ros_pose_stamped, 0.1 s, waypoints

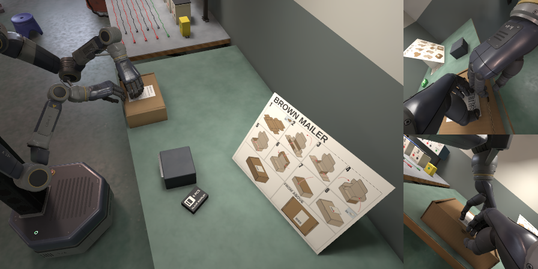R 482 94 83, 46 18 -87, 81 33 49, 12, tips 15 32 124, 21 61 125, 4 57 125, -13 62 122, -28 64 109. L 532 117 87, 1 0 -100, -42 91 0, 39, tips 15 -19 124, 22 -73 125, 4 -73 125, -13 -75 122, -27 -77 109. Base. Camera 710 -784 838, 9 63 -77, 99 -15 0
right_pose: {position: {x: 0.4817, y: 0.0942, z: 0.0828}, orientation: {x: 0.539, y: 0.803, z: 0.210, w: 0.144}}
right_gripper: {position: 0.0124}
right_thumb: {thumb_x: 0.0148, thumb_y: 0.0319, thumb_z: 0.1244}
right_index: {index_x: 0.0208, index_y: 0.0612, index_z: 0.1252}
right_middle: {middle_x: 0.0040, middle_y: 0.0574, middle_z: 0.1254}
right_ring: {ring_x: -0.0126, ring_y: 0.0617, ring_z: 0.1216}
right_little: {little_x: -0.0277, little_y: 0.0636, little_z: 0.1093}
left_pose: {position: {x: 0.5317, y: 0.1170, z: 0.0874}, orientation: {x: -0.216, y: 0.976, z: 0.001, w: 0.004}}
left_gripper: {position: 0.0392}
left_thumb: {thumb_x: 0.0150, thumb_y: -0.0193, thumb_z: 0.1242}
left_index: {index_x: 0.0216, index_y: -0.0735, index_z: 0.1248}
left_middle: {middle_x: 0.0042, middle_y: -0.0735, middle_z: 0.1249}
left_ring: {ring_x: -0.0125, ring_y: -0.0747, ring_z: 0.1216}
left_little: {little_x: -0.0274, little_y: -0.0770, little_z: 0.1095}
base: {forward: 0.0000, left: 0.0000, turn_left: 0.000}

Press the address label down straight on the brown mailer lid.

right_pose: {position: {x: 0.4855, y: 0.0935, z: 0.0679}, orientation: {x: 0.547, y: 0.801, z: 0.202, w: 0.138}}
right_gripper: {position: 0.0170}
right_thumb: {thumb_x: 0.0145, thumb_y: 0.0319, thumb_z: 0.1242}
right_index: {index_x: 0.0208, index_y: 0.0613, index_z: 0.1252}
right_middle: {middle_x: 0.0039, middle_y: 0.0670, middle_z: 0.1310}
right_ring: {ring_x: -0.0121, ring_y: 0.0609, ring_z: 0.1215}
right_little: {little_x: -0.0276, little_y: 0.0635, little_z: 0.1094}
left_pose: {position: {x: 0.5278, y: 0.1166, z: 0.0860}, orientation: {x: -0.209, y: 0.978, z: 0.001, w: 0.002}}
left_gripper: {position: 0.0404}
left_thumb: {thumb_x: 0.0150, thumb_y: -0.0191, thumb_z: 0.1243}
left_index: {index_x: 0.0215, index_y: -0.0735, index_z: 0.1248}
left_middle: {middle_x: 0.0043, middle_y: -0.0739, middle_z: 0.1255}
left_ring: {ring_x: -0.0125, ring_y: -0.0752, ring_z: 0.1216}
left_little: {little_x: -0.0275, little_y: -0.0776, little_z: 0.1094}
base: {forward: 0.0007, left: 0.0002, turn_left: 0.000}
